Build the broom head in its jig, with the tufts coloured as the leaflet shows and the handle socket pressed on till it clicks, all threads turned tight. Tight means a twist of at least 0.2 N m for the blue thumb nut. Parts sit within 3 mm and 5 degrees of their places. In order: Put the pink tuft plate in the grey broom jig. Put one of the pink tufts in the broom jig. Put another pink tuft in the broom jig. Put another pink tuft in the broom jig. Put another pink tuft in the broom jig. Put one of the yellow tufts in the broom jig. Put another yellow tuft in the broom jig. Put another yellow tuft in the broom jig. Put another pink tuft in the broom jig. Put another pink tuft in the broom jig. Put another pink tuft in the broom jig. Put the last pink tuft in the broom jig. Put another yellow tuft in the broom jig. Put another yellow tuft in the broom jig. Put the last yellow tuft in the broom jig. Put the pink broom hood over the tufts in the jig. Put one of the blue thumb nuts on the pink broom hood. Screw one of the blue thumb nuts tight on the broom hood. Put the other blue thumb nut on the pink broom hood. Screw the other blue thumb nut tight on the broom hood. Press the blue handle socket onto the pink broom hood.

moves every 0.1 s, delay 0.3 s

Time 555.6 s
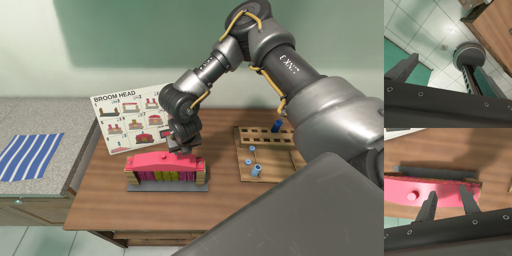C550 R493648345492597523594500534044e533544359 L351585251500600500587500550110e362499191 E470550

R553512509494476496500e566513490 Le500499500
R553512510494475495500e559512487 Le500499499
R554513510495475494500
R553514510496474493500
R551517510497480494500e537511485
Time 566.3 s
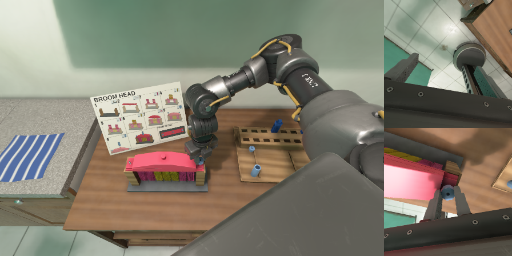C550 R507658340500600500591500541024e557562361 L351585251500600500587500550110e362499191 E470550

R499500498500554500500
R499500498500554500500e497495501
R499500499499553500500
R499500499499553500500e499499500
R499500499500554500500
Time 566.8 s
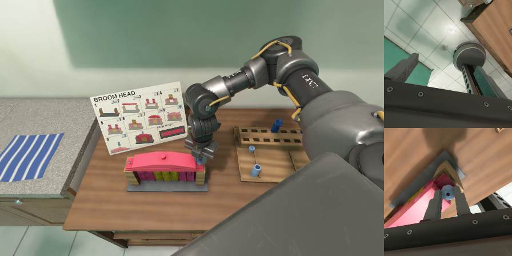C550 R507658340500600500583500445024e558564361 L351585251500600500586500550110e362499191 E470550

R500500499500554500500
R500500499500554500500e502502500
R500500499500553500500
R499500499500553500500e498495501
R500500499500551500510
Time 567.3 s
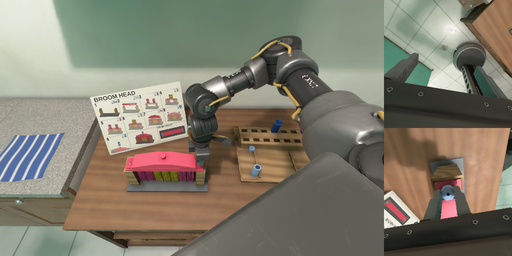C550 R507658340500600500499500400024e558564361 L351585251500600500587500550110e362499191 E470550

R500500500500532500508e500496501
hold
hold
R500500500500500500500
hold
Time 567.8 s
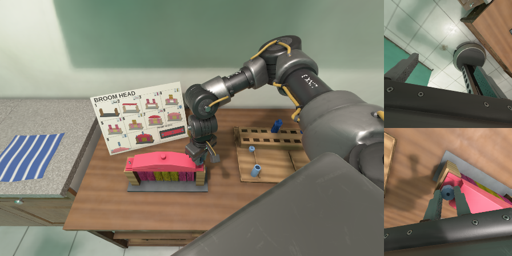C550 R507658340500600500423500436024e558563361 L351585251500600500587500550110e362499192 E470550

R500500500500496500500
R500500500500478500500
R500499500500458500500
R500499500500448500500
R500500500500447500500e498495501
